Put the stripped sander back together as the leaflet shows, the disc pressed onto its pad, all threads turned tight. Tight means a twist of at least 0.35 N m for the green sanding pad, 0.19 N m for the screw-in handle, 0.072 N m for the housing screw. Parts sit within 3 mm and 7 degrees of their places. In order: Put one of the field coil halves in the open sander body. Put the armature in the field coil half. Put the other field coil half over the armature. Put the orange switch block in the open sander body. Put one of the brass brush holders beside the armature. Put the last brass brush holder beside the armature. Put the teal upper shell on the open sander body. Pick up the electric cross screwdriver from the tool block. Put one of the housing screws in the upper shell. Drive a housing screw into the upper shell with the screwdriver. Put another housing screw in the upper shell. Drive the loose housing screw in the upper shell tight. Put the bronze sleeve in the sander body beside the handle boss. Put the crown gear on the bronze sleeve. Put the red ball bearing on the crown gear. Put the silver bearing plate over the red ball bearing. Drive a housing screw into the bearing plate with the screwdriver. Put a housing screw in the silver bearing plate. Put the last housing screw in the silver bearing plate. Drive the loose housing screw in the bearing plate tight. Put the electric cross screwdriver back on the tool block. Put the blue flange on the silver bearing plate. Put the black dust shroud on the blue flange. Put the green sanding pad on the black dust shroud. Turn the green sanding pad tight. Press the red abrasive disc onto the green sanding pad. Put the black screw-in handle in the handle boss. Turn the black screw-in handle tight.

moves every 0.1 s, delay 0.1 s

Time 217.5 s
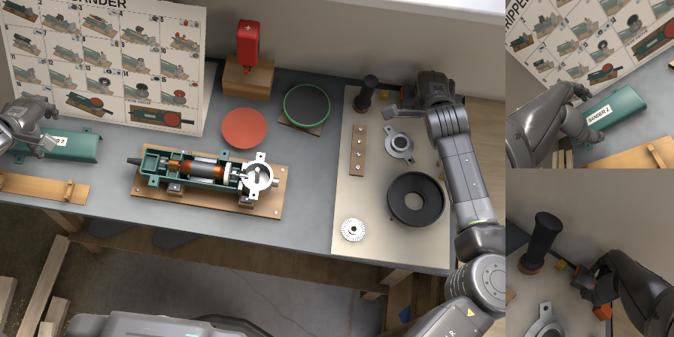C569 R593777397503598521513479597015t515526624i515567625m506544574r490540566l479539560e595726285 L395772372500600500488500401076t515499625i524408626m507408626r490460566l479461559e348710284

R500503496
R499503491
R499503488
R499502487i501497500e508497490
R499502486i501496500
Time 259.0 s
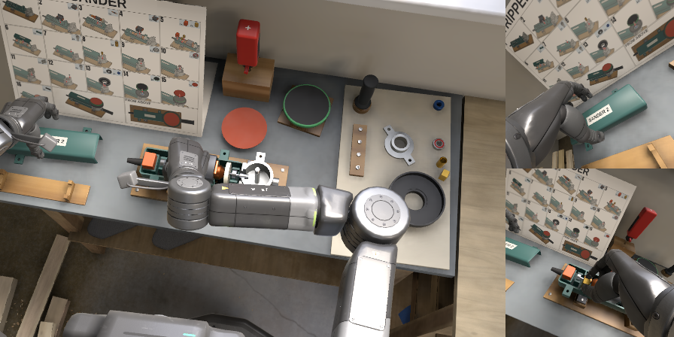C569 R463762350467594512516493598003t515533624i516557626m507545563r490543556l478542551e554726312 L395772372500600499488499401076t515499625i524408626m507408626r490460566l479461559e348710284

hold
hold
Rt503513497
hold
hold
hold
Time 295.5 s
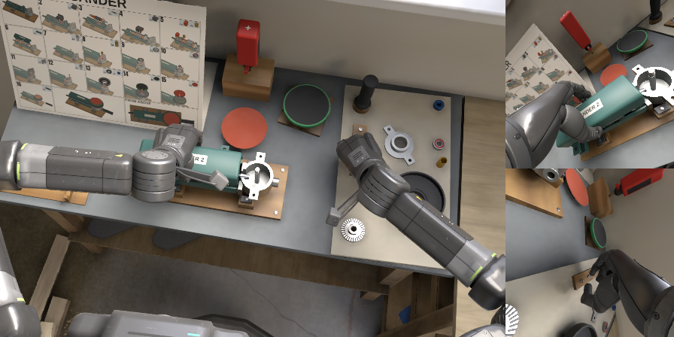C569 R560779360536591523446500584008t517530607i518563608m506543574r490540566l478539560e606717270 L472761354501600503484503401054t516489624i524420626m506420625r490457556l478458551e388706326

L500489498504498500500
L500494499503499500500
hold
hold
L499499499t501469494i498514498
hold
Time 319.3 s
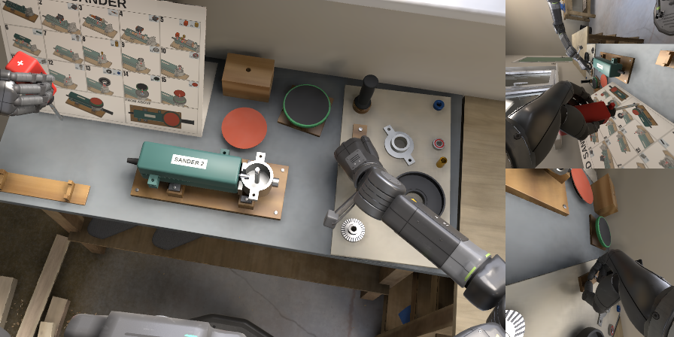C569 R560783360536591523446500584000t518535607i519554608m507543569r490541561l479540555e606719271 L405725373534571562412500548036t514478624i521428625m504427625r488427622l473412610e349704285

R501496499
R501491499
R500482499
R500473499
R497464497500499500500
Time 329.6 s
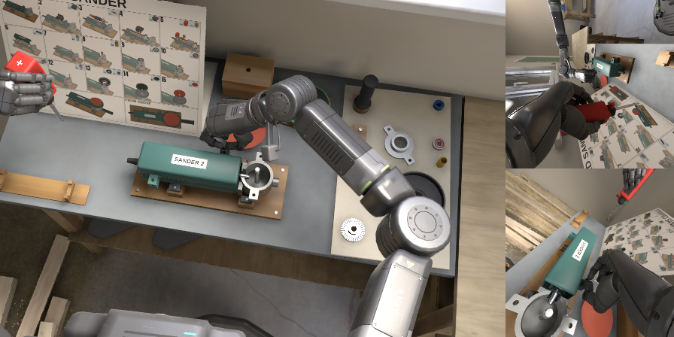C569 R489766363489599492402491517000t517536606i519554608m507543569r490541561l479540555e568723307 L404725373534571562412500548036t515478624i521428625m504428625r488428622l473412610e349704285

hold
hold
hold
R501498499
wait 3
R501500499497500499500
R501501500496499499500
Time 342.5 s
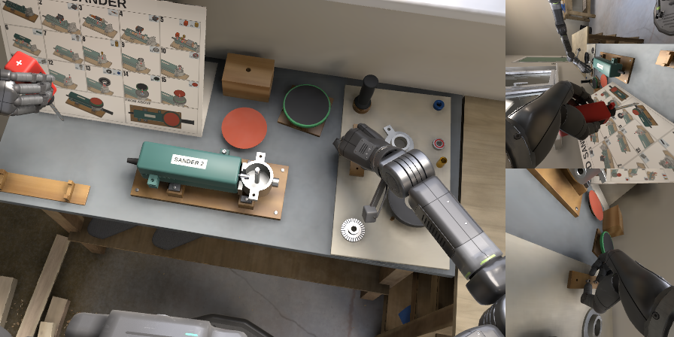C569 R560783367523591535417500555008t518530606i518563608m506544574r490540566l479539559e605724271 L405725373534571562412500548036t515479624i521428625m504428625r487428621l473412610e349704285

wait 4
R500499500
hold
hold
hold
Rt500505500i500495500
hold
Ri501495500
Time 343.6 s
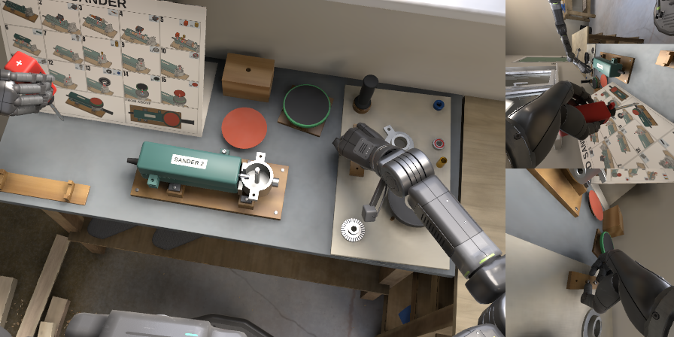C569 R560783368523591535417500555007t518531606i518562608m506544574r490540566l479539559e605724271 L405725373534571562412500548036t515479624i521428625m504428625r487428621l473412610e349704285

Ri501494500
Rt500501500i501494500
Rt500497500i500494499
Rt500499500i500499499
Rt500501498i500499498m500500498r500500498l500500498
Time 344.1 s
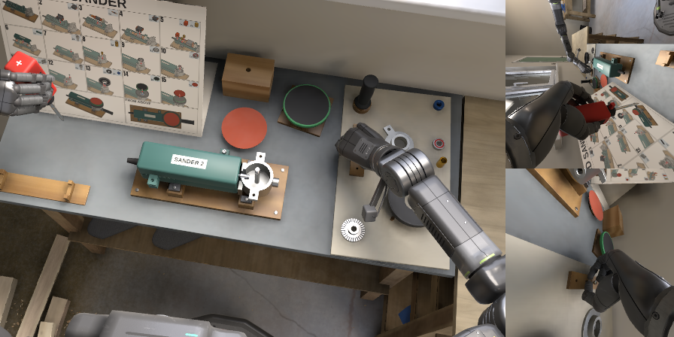C569 R560783368523591535417500555000t518534607i519554609m506544574r490540566l479539559e605724271 L405725373534571562412500548036t515479624i521428625m504428625r487428621l473412610e349704285

Rt500503499i500498499m500500497r500500497
Rm500500497l500500497
Rm500500497r500500497
Rm500500497r500501498l500501498
R501500499r500501498
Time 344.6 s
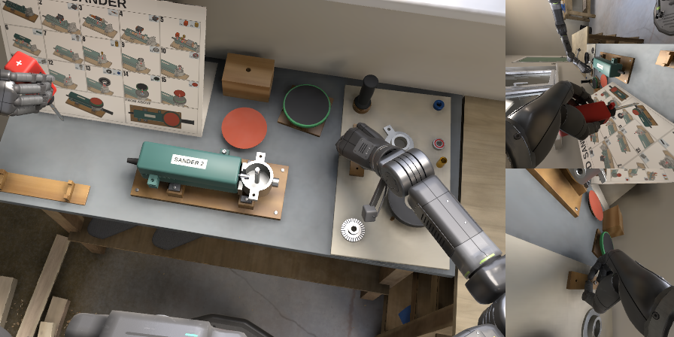C569 R560783368523591535417500555000t518534606i519553608m506544571r490540563l478539556e605724271 L405725372534571562412500548036t515479624i521428625m504428625r487428621l473412610e349704285

hold
hold
R501494499
R501488498
R501477499
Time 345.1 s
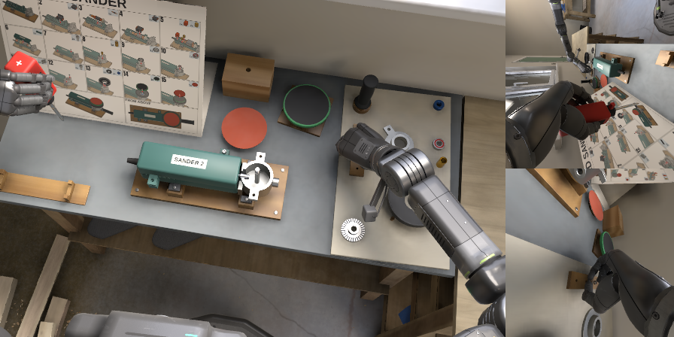C569 R560782368523591535417500555000t518534606i519553608m507544568r490541561l478540555e605723271 L405725373534571562412500548036t515479624i521428625m504428625r487428621l473412610e349704285

R500468498
R500460496
R499456492
R499453487
R497454480e507481488
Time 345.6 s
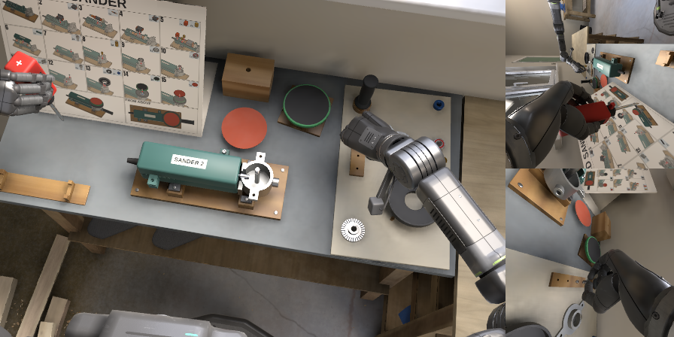C569 R560766366523591535417500555000t518534606i519553608m507544568r490541561l478540555e607718269 L405725373534571562412500548036t515479624i521428625m504428625r487428621l473412610e349704285

R492460472
R485469467500499500500
R470482471500497500500
R457492480500495500500
R449500487499494500500
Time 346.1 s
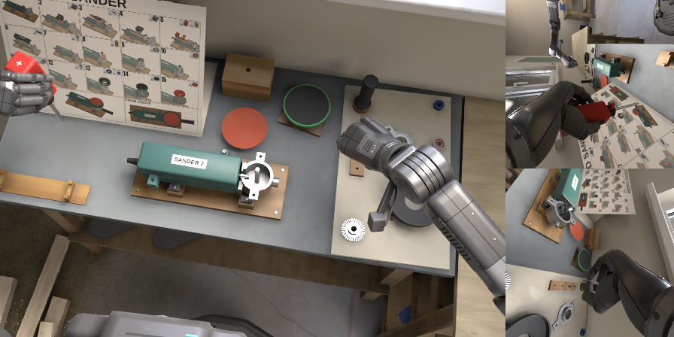C569 R550748352523590536415500553000t518534606i519553608m507544568r490541561l478540555e609711265 L405725372534571562412500548036t515479624i521428625m504428625r487428621l473412610e349704285

R447502490499494501500
R447503491500494501500e484499530
R448502490500494500500e483498531
R448502490500494500500e480500533
R449503490500494500500e476502534
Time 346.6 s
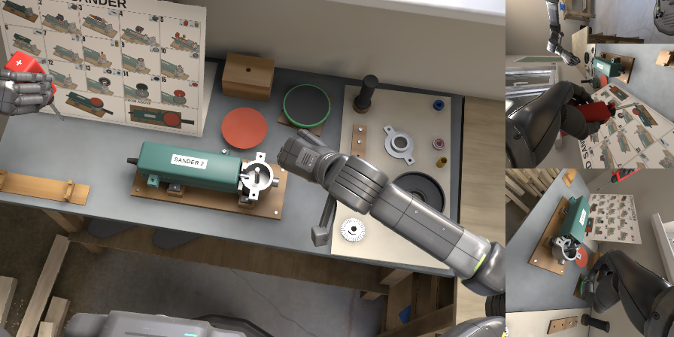C569 R522749347519591538410500543000t518534606i519553608m507544568r490541561l478540555e600711281 L405725373534571562412500548036t515479624i521428625m504428625r487428621l473412610e349704285

R449502491501494501500e473502533
R449502490500494501500
R449503489500494501500
R448502490500494500500
R448502490500494500500
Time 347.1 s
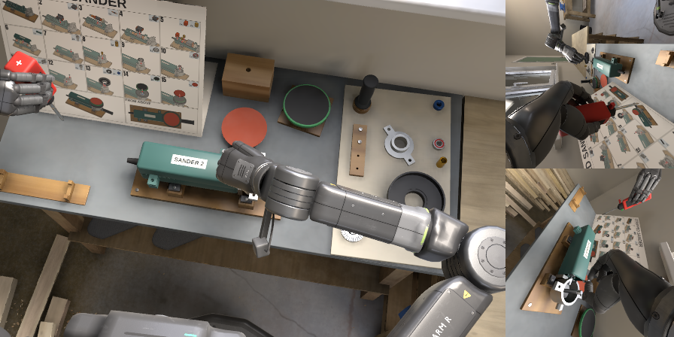C569 R494751342514591540406500533000t518534606i519553608m507544568r490541561l478540555e584713298 L405725373534571562412500548036t515479624i521428625m504428625r487428621l473412610e349704285

R449502490501494500500
R449502490501494501500e457500525
R449502490500494501500
R449502491500494500500
R450502494500494500500i501497497
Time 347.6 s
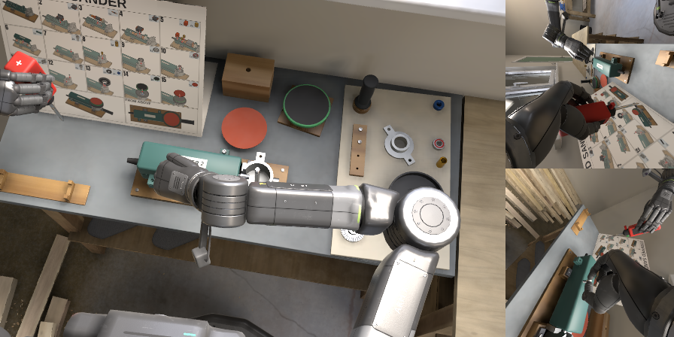C569 R469752338510591541403500524000t518534606i519553608m507544568r490541561l478540555e566713309 L404725373534571562412500548036t515479624i521428625m504428625r487428621l473412610e349704285

R463503511500495501500
R478506526501496501500
R493518527
R501529518
R503528508i500498499
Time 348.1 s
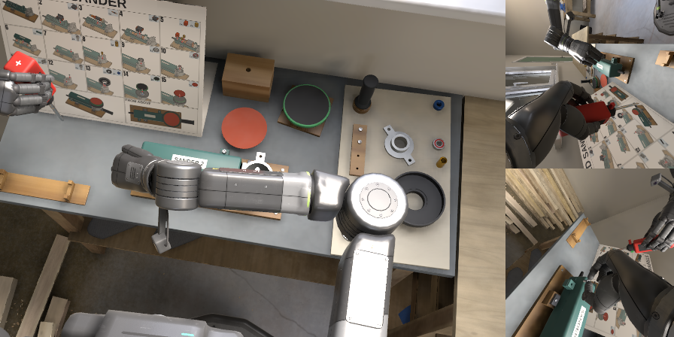C569 R452757345507591542401500517000t518534607i519553607m506544568r490541561l478540555e550716314 L404725373534571562412500548036t515479624i521428625m504428625r487428621l473412610e349704285

R502518502e499508499
R501509499
hold
hold
hold
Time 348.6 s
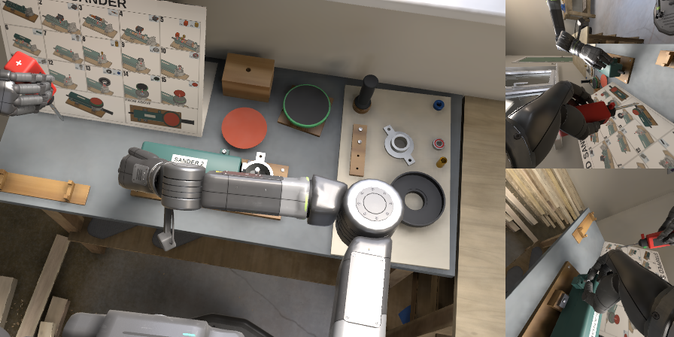C569 R452766347507590542401500517000t518534607i519553607m506544568r490541561l478540555e551721313 L404725373534571562412500548036t515479624i521428625m504428625r487428621l473412610e349704285

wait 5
R501498498
hold
hold
hold
R501498499496499498500
R501498500493497496500
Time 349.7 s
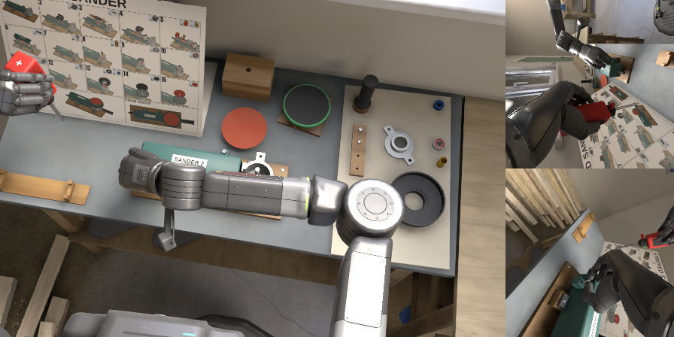C569 R452766347507591542401500516000t518534607i519553607m506544568r490541561l478540555e551721313 L405725373534571562412500548036t515479624i521428625m504428625r487428621l473412610e349704285

R501498500491497495500
R501499500491497495500
R500499499491497495500i500499500
R501499499492497495500
R501499499492497495500
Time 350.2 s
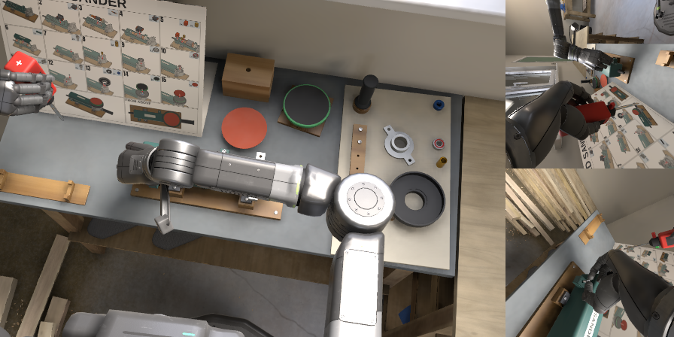C569 R453766347514595527401511510000t518534607i519553607m506544568r490541561l478540555e546717315 L405725373534571562412500548036t515479624i521428625m504428625r487428621l473412610e349704285

R501499500492497496500t500503498i500498499
R501499500495498498500
hold
R501499499500500500500
hold
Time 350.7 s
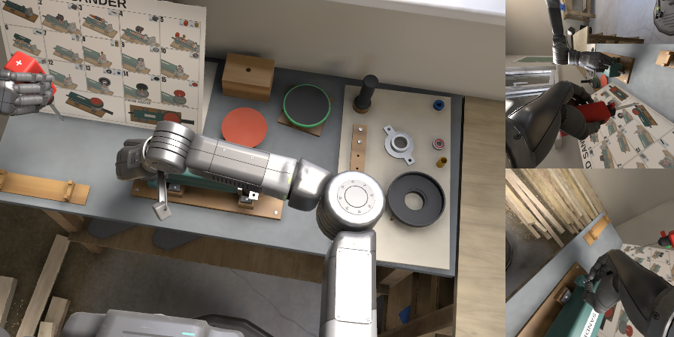C569 R453766347517597519402517505000t518535606i519554608m506544568r490541561l478540555e543716315 L405725373534571562412500548036t515479624i521428625m504428625r487428621l473412610e349704285

Lt501459484i499525491r501506499
hold
hold
R501499499500501503500
R502499499501503507500
R502500499501503509500
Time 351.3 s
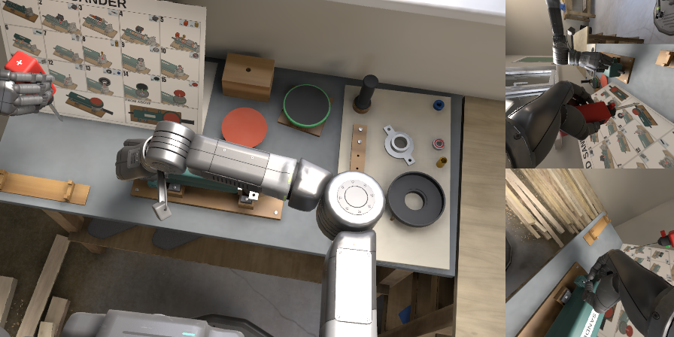C569 R453766347516597519401515506000t518535606i519554608m506544568r490541561l478540555e543717315 L404725373534571562412500548036t515479624i522429625m504428625r488428622l473412610e349704285

R502499499501503508500
R501499499500502505500
hold
hold
hold
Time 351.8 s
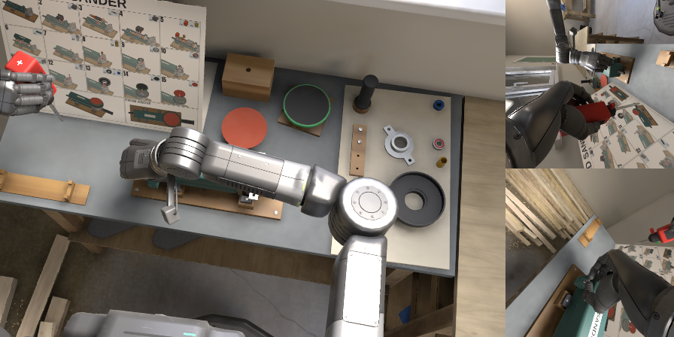C569 R453767347506598519401505510000t518535606i519554608m506544568r490541561l478540555e548720314 L405725373534571562412500548036t515479624i522429625m504428625r488428622l473412610e349704285

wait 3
R501499499
R502500499
R502501499
R501501499
hold
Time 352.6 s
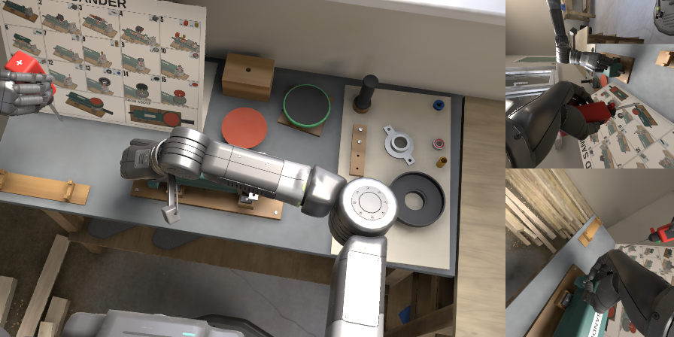C569 R453767347507598519401505510000t518535606i519554608m506544568r490541561l478540555e548721314 L405725373534571562412500548036t515479624i522429625m504428625r488428622l473412610e349704285

R501500498
hold
R502500498 Lt503459484
hold
R501500499
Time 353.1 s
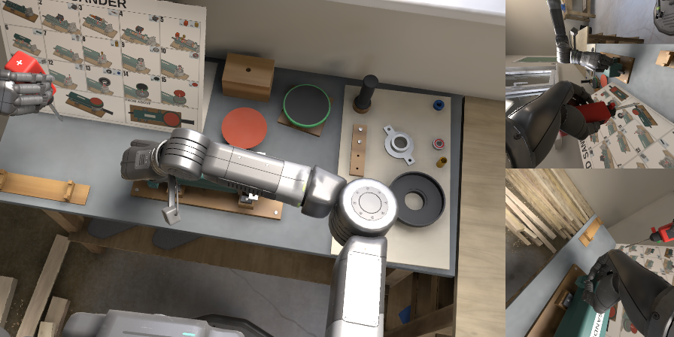C569 R453768347506598519401505510000t518535606i519554608m506544568r490541561l478540555e548721314 L405725373534571562412500548036t515479624i522429625m504428625r488428622l473412610e349704285

R501500499
hold
R501500499
hold
hold
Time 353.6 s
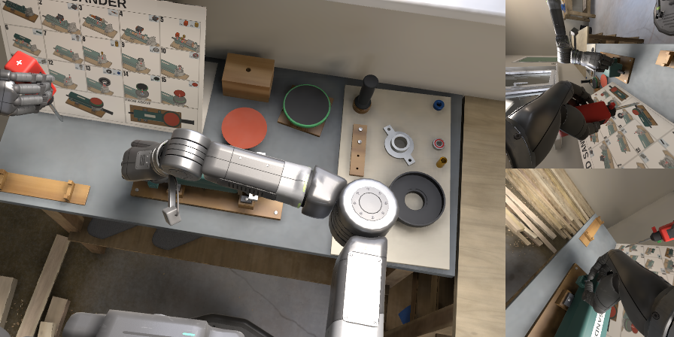C569 R453768347506598519401505510000t518535606i519554608m506544568r490541561l478540555e548721314 L405725373534571562412500548036t515479624i522429625m504428625r488428622l473412610e349704285

hold
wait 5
Rt500501500i500498500
Rt501500500i500499500
Rt500499500i500501500
Rt500498500i500502499
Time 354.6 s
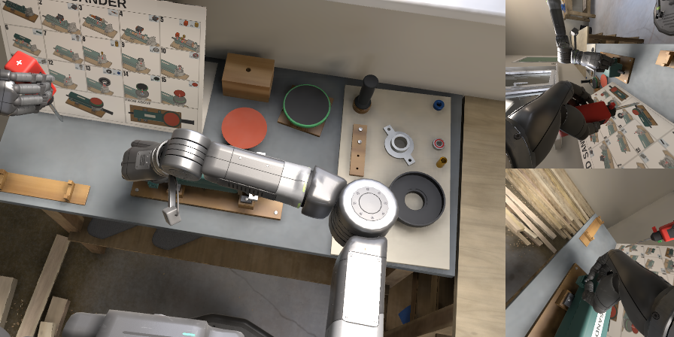C569 R453768347506598519401505510000t518535606i519554609m507544568r490541561l478540555e548721314 L404725373534571562412500548036t515479624i522429625m504428625r488428622l473412610e349704285

Rt500497500i500503499
Rt500494501i499508500m500500502r500500502l500500501
Rt500496500i499508500m500499503l501499502
Rt500498500m500499503l501499503
Rm500500502r500500502l501499503
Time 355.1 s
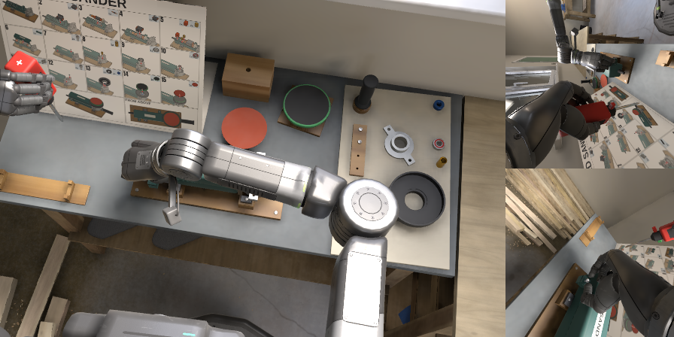C569 R453768347507598519401505510007t518530606i518561608m507543570r490541562l478540556e548721314 L405725373534571562412500548036t515479624i522429625m504428625r488428622l473412610e349704285

Rm500500502r500500502l500500502
Rm500500502r500500502
Rm500500502l500500501
Rt500501500m500501502r500499501 L503494497
L506487495500501500500
R501493498 L516485489501504500500
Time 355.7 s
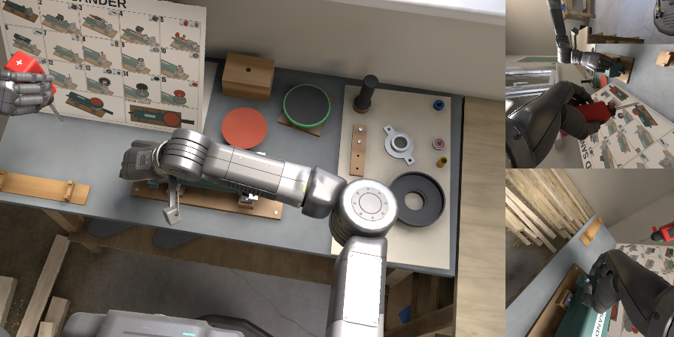C569 R453768347507598519401505510008t518530606i518563608m507543574r490541565l479539559e548721314 L405724372534571562412500548036t515479624i522429625m504428625r488428622l473412610e349704285

R501481498 L529490481501506500500
R506469499500501501500 L538496475501508500500
R515460500500502501500e511478500 L542498472500509500500
R528464502499504501500e522480496 L543498472500510501500
R542476504498507502500e533489491 L544497472501510500500
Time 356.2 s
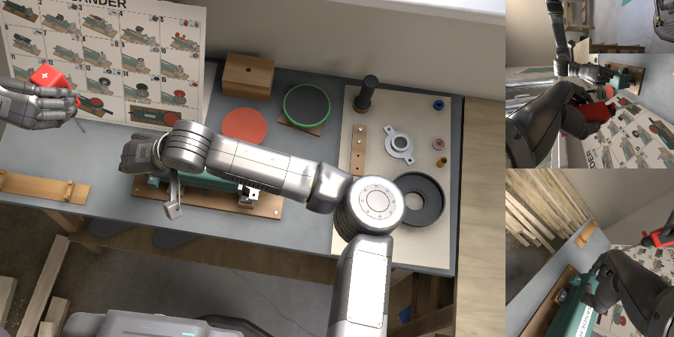C569 R456757347506598519401504511008t518531606i518563608m507544574r490540566l479539560e551716314 L420721363541570558418500558036t515479624i522429625m504428625r488428622l473412610e349704286

R552490504497509503500e541500486 L544497472501510500500
R555500504496509503500e543505483 L543498472500509500500
R556505505496509502500 L541497474501509500500
R555507505497509502500 L537498476501508500500e508495513
R556506505497510502500 L528501481500506500500e506495511
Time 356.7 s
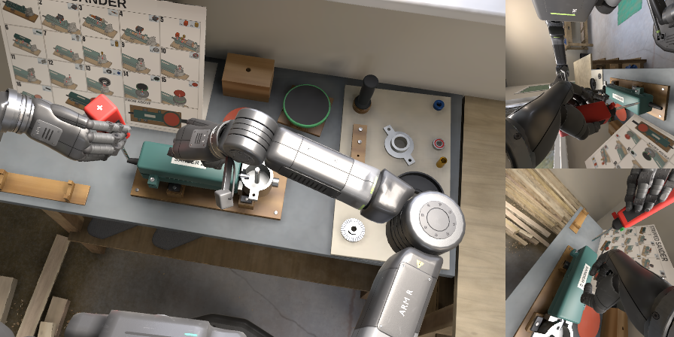C569 R484753350504599512404501527008t518531606i518563608m507544574r490540566l479539560e577716303 L445721348550570551430498572036t515479624i522429625m504428625r488428622l473412610e353701293

R556506504497510502500 L515506489500504500500e502498506
R557507504496510502500 L505507495e501501501
R555506505497509503500
R556507505497509503500
R557507505496509502500
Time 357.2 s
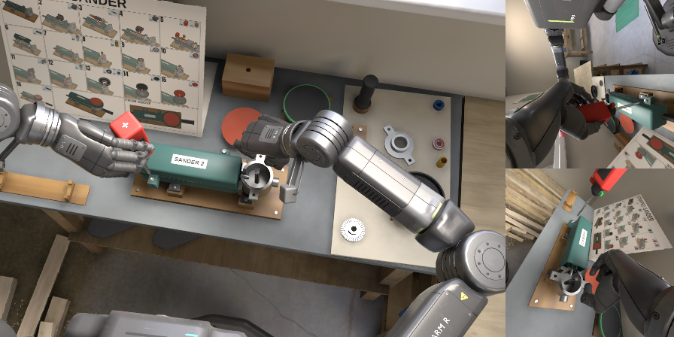C569 R513757353501600506410498544008t518531606i518563608m507544574r490540566l479539560e594719288 L451723344552570548434498575036t515479624i522429625m504428625r488428622l473412610e353701294

R557506505496510502500
R557506505497510502500
R556506505497510502500e516499477
R555507505497509502500e513498480
R555506505497509502500
